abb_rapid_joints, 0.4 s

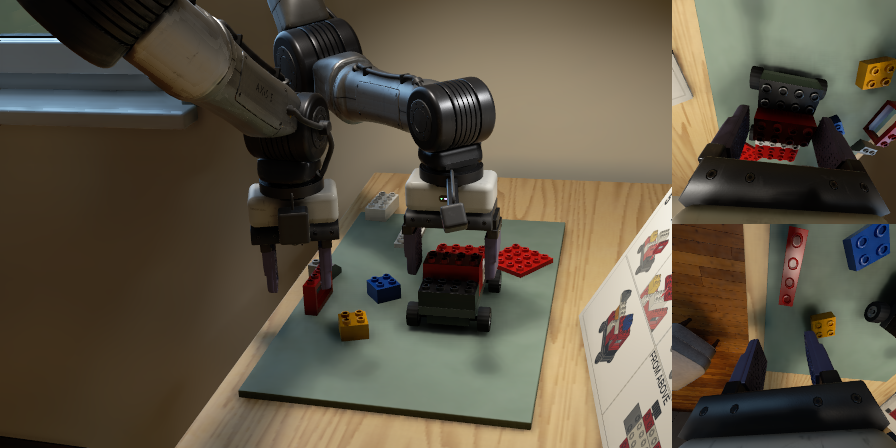R joints 71 32 -126 112 52 -58 -23, 335 -146 83, 0 0 -100, 86 50 0, 48. L joints 24 -11 -34 70 5 -95 -42, 479 -44 78, 0 0 -100, -98 -21 0, 77. Torso joints 496. Base. Camera 842 -959 537, -45 81 -38, 88 47 -6
T_ROB_R: MoveAbsJ [70.6,32.0,-126.0,112.4,51.8,-57.5,-22.8], vmax, fine, tool0;
T_ROB_R: g_MoveTo 47.6;
T_ROB_L: MoveAbsJ [24.0,-10.9,-34.4,69.6,5.1,-95.2,-41.9], vmax, fine, tool0;
T_ROB_L: g_MoveTo 76.5;
Set_torso [496.2];
Set_base [0.0,0.0,0.0];

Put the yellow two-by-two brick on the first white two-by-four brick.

T_ROB_R: MoveAbsJ [70.8,30.7,-125.7,110.0,53.0,-56.6,-25.0], vmax, fine, tool0;
T_ROB_L: MoveAbsJ [21.0,-9.3,-33.1,79.0,4.1,-101.4,-38.0], vmax, fine, tool0;
T_ROB_L: g_MoveTo 79.5;
Set_base [0.1,0.0,0.0];
